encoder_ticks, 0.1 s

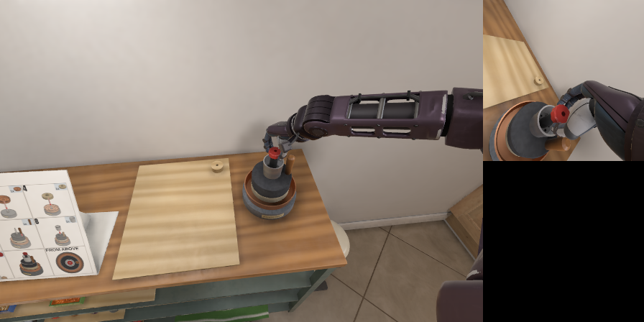R joints 104 50 -120 105 67 -38 44, 540 -154 222, 0 0 -100, 90 43 0, 29, tips 11 18 104, 21 59 106, 5 60 105, -8 36 47, -18 35 42. Torso joints 805. Base. Camera 130 -12 664, 66 -8 -75, -13 -99 0
3227,2615,679,3246,2812,1618,2545,29,11,18,104,21,59,106,5,60,105,-8,36,47,-18,35,42,805,0,0,2048

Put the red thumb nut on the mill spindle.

3209,2590,710,3294,2662,1453,2875,14,14,31,101,19,50,104,5,54,103,-9,35,47,-18,35,43,804,0,0,2048
